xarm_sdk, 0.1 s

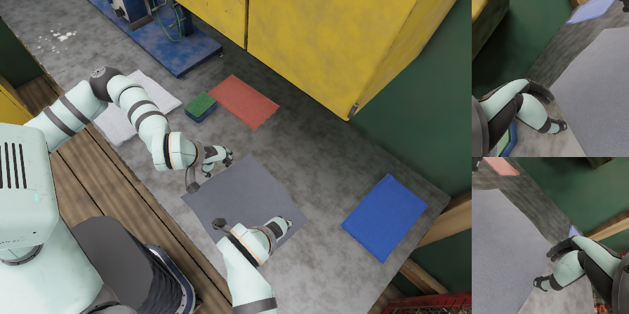R 472 -283 64, 0 0 -100, 99 -12 0, 44, tips 13 11 105, 18 68 105, 3 68 105. L 499 -63 63, 1 1 -100, -99 12 0, 45, tips 12 -11 105, 18 -68 105, 4 -68 105. Camera 302 -350 738, 33 36 -87, 73 -69 -1
right.set_servo_cartesian([472.0, -282.7, 64.2, -179.9, -0.3, 83.2])
right.set_gripper_position(468)
right.move_thumb(13.0, 11.0, 104.7)
right.move_index(17.7, 67.7, 105.3)
right.move_middle(3.5, 68.2, 104.8)
left.set_servo_cartesian([498.9, -62.7, 63.3, -179.8, 0.5, -97.0])
left.set_gripper_position(471)
left.move_thumb(12.3, -11.0, 104.8)
left.move_index(17.7, -68.0, 105.3)
left.move_middle(3.6, -68.5, 105.1)

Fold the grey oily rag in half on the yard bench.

right.set_servo_cartesian([473.2, -282.6, 58.9, -180.0, -0.2, 83.2])
right.set_gripper_position(484)
right.move_thumb(13.2, 9.6, 104.7)
right.move_index(17.7, 68.3, 105.3)
right.move_middle(3.5, 68.6, 104.9)
left.set_servo_cartesian([497.5, -68.5, 59.6, -179.6, 0.1, -97.3])
left.set_gripper_position(487)
left.move_thumb(12.3, -9.6, 104.8)
left.move_index(17.7, -68.6, 105.3)
left.move_middle(3.6, -68.9, 104.9)
